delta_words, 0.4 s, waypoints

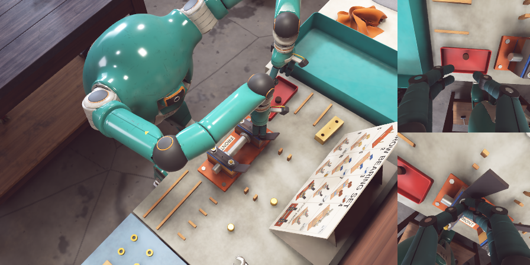R 74 1103 632, 0 100 2, -5 2 -100, 0, tips 0 -7 143, 12 10 146, -12 6 145. L 157 1067 807, 0 100 1, -66 0 -75, 34, tips 0 26 145, 12 -25 146, -12 -25 147. Base. Camera 1209, -9 86 49, 99 11 0

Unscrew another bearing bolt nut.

R left 1 down 4 near 1 ccw 51 tipright 1t500505498i500493497m500496498 L right 0 close 1t500500500i500500500m500499500 B500500500
